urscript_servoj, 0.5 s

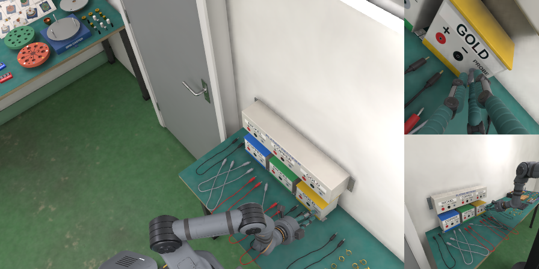R joints 3 117 82 97 127 71 -107, 63 -552 862, 4 -88 -47, 0 -47 88, 14. Torso joints 847. Base. Camera -430 100 2564, 53 -27 -80, -60 -79 -14
servoj([0.0485, 2.0497, 1.4234, 1.6905, 2.2151, 1.2429, -1.8762])
rq_move(227)
set_torso([0.847])
set_base([0.000, 0.000, 0.0000])

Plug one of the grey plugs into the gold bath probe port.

servoj([0.0555, 2.0431, 1.4259, 1.6821, 2.2101, 1.2447, -1.8706])
rq_move(255)
set_base([0.000, 0.000, -0.0005])
